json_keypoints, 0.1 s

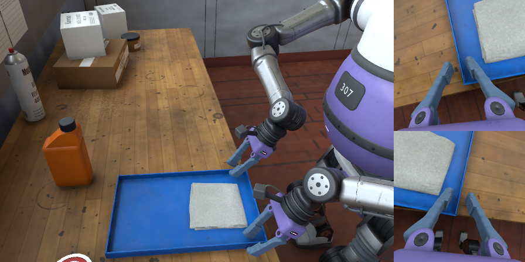R 508 92 29, 58 -4 -81, -6 -100 0, 28. L 524 329 28, 58 -5 -81, -7 -100 0, 28. Camera 709 722 645, -12 -79 -60, -99 15 0
{"right": {"points": [438.6, 96.7, 127.0, 510.0, 115.8, 29.5, 507.0, 68.4, 29.5]}, "left": {"points": [454.3, 334.7, 125.2, 522.8, 305.4, 28.1, 526.1, 353.0, 27.9]}}

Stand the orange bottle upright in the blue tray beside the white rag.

{"right": {"points": [438.7, 96.5, 123.0, 510.0, 115.8, 25.5, 507.0, 68.4, 25.5]}, "left": {"points": [454.3, 334.6, 122.2, 522.8, 305.4, 25.1, 526.1, 353.0, 24.9]}}
